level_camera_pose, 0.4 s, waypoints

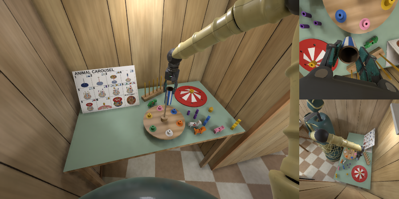R 138 507 648, -1 100 0, -95 -1 31, 51. Base. Head 3 43. Camera 673, 0 68 73, 100 0 0
R534627412499600500405499531051 B500500500 E500500

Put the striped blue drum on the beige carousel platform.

R532587402500600500405500531047
